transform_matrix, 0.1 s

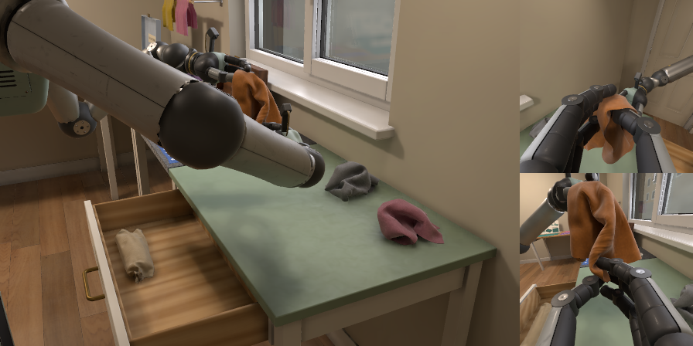R 558 -62 983, 13 99 -6, 99 -13 0, 0, tips 0 -9 146, 23 -4 145, 0 8 148, -23 -3 145. L 554 43 1098, 47 -88 -10, -88 -47 0, 0, tips 0 8 146, 23 4 145, 0 -10 150, -23 3 145. Base. Camera 125 -996 1327, 37 84 -39, 91 -41 -1
right matrix: 0.006 0.991 0.131 0.558 0.057 -0.131 0.990 -0.062 0.998 0.001 -0.057 0.983; gripper: 0.000; thumb: 0.000 -0.009 0.146; index: 0.023 -0.004 0.145; middle: 0.000 0.008 0.148; ring: -0.023 -0.003 0.145
left matrix: 0.050 -0.883 0.467 0.554 -0.092 -0.470 -0.878 0.043 0.994 0.001 -0.105 1.098; gripper: 0.000; thumb: 0.000 0.008 0.146; index: 0.023 0.004 0.145; middle: 0.000 -0.010 0.150; ring: -0.023 0.003 0.145
base: 0.000 0.000 0.000

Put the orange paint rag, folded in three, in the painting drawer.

right matrix: 0.027 0.986 0.164 0.557 0.162 -0.166 0.973 -0.072 0.986 0.000 -0.164 0.999; thumb: 0.000 0.002 0.141; middle: 0.000 -0.002 0.145
left matrix: 0.051 -0.883 0.467 0.554 -0.092 -0.470 -0.878 0.043 0.994 0.002 -0.105 1.097; thumb: 0.000 -0.004 0.141; middle: 0.000 0.004 0.144
